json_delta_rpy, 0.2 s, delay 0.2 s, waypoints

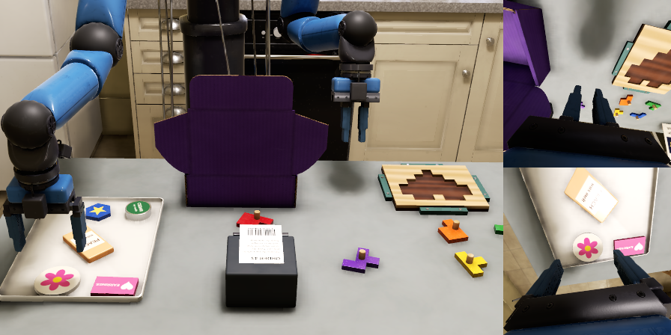R 592 -370 93, 0 0 -100, 18 98 0, 94. L 373 239 141, 34 -6 -94, 17 99 0, 24. Base. Camera 1508 -187 737, -86 16 -49, 17 98 1

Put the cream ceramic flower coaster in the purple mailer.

{"right": {"position": {"x": 0.5, "y": 0.3, "z": -13.0}, "rotation": {"roll": 0.0, "pitch": 0.1, "yaw": 0.7}}, "left": {"position": {"x": -0.1, "y": 0.0, "z": 0.0}}, "base": {"forward": 0.4, "left": -0.3, "turn_left": 0.0}}
